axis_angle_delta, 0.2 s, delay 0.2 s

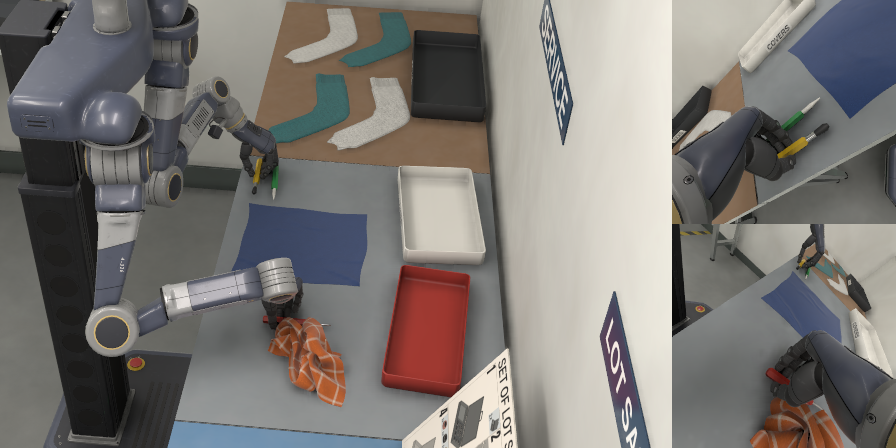R 343 -155 815, 1 1 -100, -5 100 1, 15, tips 15 24 124, 21 56 127, 4 52 126, -12 51 122, -28 53 109. L 249 332 814, 0 1 -100, -100 3 0, 11, tips 15 -29 124, 21 -56 125, 4 -55 125, -13 -53 122, -28 -53 109. Base. Camera 508 -1518 2175, -3 78 -63, 100 7 4

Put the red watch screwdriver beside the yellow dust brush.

right position: 0.0 -0.3 -0.4; rotation: -1.00 0.08 0.03 0.6; gripper: 0.0; thumb: 0.2 2.6 -0.7; index: -0.1 -1.0 -0.5; middle: 0.1 -0.7 -0.4; ring: 0.1 -0.6 -0.1; little: 0.1 -0.2 0.0
left position: 0.1 0.0 -0.2; rotation: -0.77 0.29 0.57 0.1; gripper: 0.0; thumb: 0.2 -2.2 -0.7; index: -0.1 0.9 -0.4; middle: 0.1 0.5 -0.3; ring: 0.1 0.4 -0.2; little: 0.0 0.0 0.0
base: 0.0 0.0 0.0
